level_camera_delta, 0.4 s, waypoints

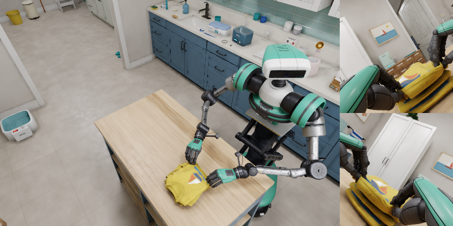R 88 1131 757, -22 74 -64, -37 -67 -64, 0, tips 10 41 124, 22 52 126, 5 58 128, -13 51 122, -28 53 110. L 166 1130 640, -68 73 -3, 71 67 21, 0, tips 19 -45 123, 22 -58 128, 5 -52 125, -13 -51 122, -28 -53 109. Base. Camera 1200, -3 69 72, 100 5 0

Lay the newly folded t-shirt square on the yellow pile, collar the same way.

R500500500500500500531t505483500i499517499m499511497r500516500l501517499 L500500500500500500531t495521501i498490497m499483500r500484500l501483500 B500500500
